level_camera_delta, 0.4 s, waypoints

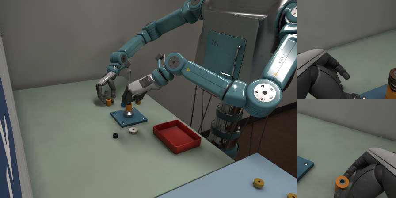R -160 492 995, 26 87 -43, -86 0 -52, 13, tips 15 27 124, 16 66 125, 6 44 74. L -40 390 796, -28 87 41, 83 0 56, 22, tips 15 -21 125, 15 -73 125, 6 -43 74. Base. Camera 514, 3 43 90, 100 -6 0

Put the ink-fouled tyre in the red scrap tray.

R500500500500500500487t501512497i501488497m500500495 L498479561500505500501t500501500i500500500m500500500 B500500500
